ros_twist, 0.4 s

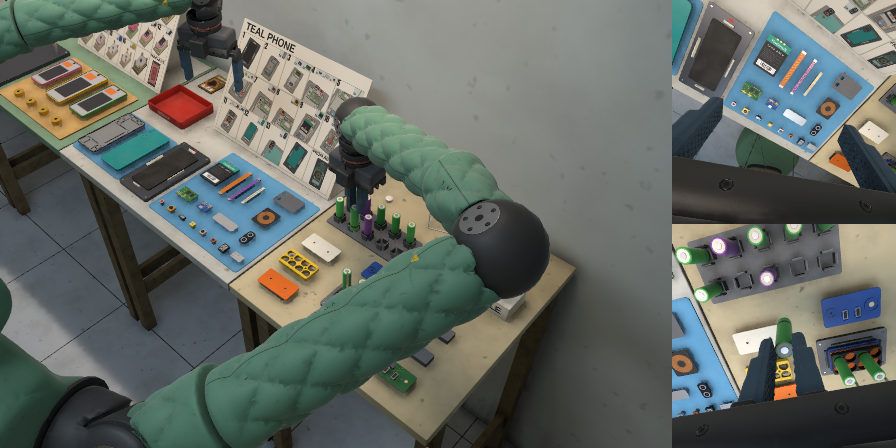R 742 -310 950, 1 0 -100, -36 -93 0, 17. L 845 56 1097, 0 0 -100, 0 -100 0, 110. Camera -189 -636 1882, 66 26 -71, 37 -93 0

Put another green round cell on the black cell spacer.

right_twist: {linear: {x: -0.199, y: -0.076, z: 0.049}, angular: {x: 0.00, y: 0.00, z: 0.00}}
right_gripper: {position: 0.011}
left_twist: {linear: {x: 0.001, y: 0.001, z: -0.001}, angular: {x: 0.00, y: 0.00, z: 0.00}}
left_gripper: {position: 0.110}
